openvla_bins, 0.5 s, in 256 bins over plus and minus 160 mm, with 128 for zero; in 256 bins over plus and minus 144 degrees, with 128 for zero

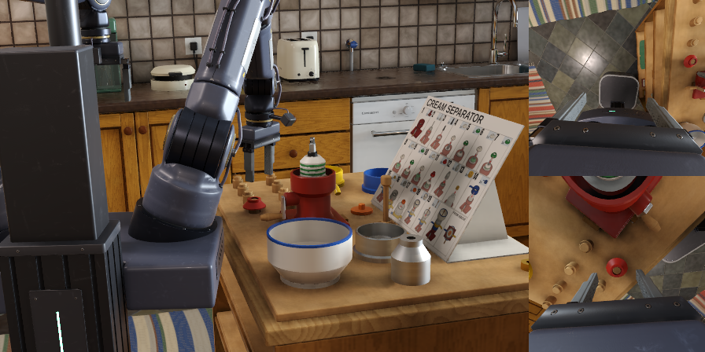R -12 -7 1694, 0 96 28, -57 23 -79, 69. L -370 -180 1582, 3 97 26, 100 -3 -2, 110. Base. Camera 1328, -4 -97 -26

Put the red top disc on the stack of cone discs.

117 150 142 127 127 126 160 128 128 128 128 128 128 255 128 128 128
